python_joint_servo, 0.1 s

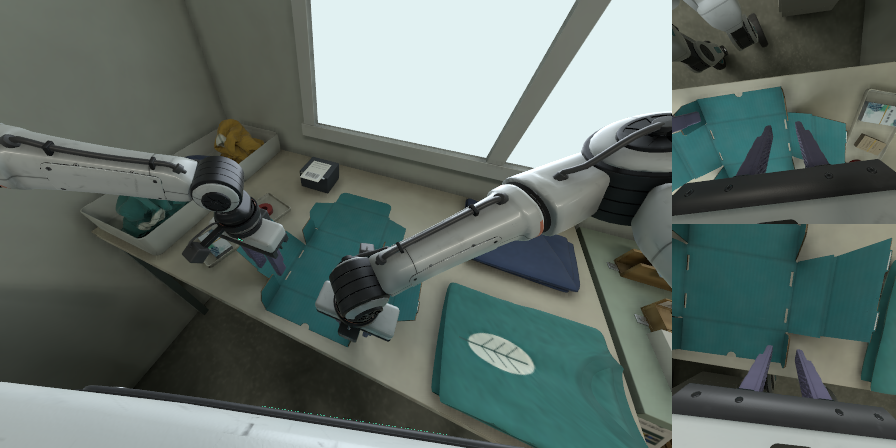R joints 95 7 -118 118 74 -69 131, 309 -14 62, 13 -4 -99, -27 -96 0, 42. L joints 105 48 -118 122 84 -67 57, 401 192 123, 10 -3 -99, 28 96 0, 42. Torso joints 393. Base. Head 7 49. Camera 148 9 579, 66 8 -75, 12 -99 0
right.servo_j([1.650, 0.116, -2.053, 2.063, 1.292, -1.206, 2.289])
right.gripper.move(0.042)
left.servo_j([1.824, 0.839, -2.067, 2.123, 1.462, -1.164, 0.999])
left.gripper.move(0.042)
torso.move(0.393)
base.move(0.000, 0.000, 0.000)
head.move(0.116, 0.849)

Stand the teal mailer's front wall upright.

right.servo_j([1.614, 0.106, -2.079, 2.028, 1.257, -1.190, 2.284])
right.gripper.move(0.002)
head.move(0.117, 0.847)
